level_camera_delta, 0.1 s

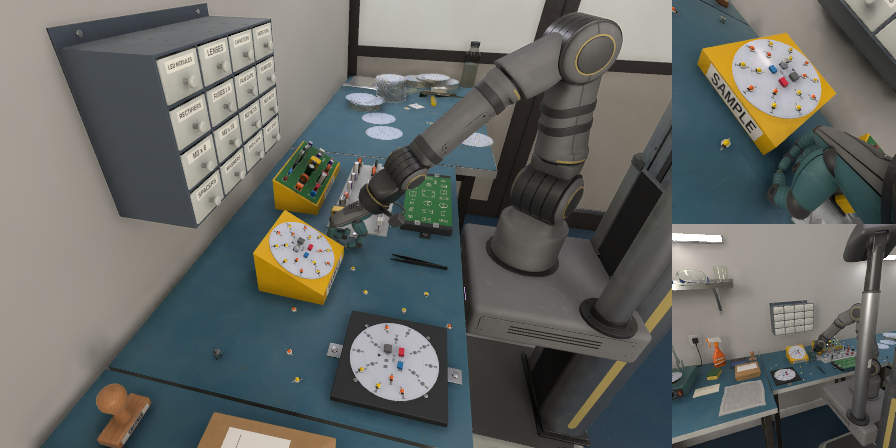R 25 490 606, 0 100 0, -99 0 13, 0, tips 14 28 90, 16 44 92, 5 36 60. Base. Camera 488, 1 58 82, 100 -1 0

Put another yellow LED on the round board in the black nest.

R500492499t500502499i500498499m500500498
